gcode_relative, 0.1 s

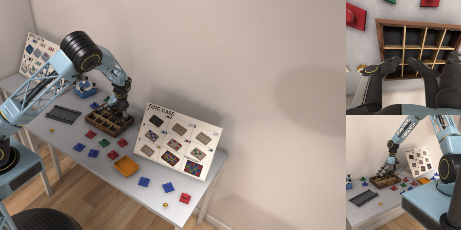R 705 -59 865, -1 13 -99, -2 99 13, 13, tips 0 -19 176, 30 117 164, 0 17 178, -30 119 162. Camera -209 -905 1987, 67 35 -65, 54 -83 11

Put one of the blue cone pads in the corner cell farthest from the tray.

G91 G1 X-0.2 Y-0.1 Z3.9 A0.0 B0.0 C0.0 S12.2
M100 (index) 0.0 3.6 -3.3
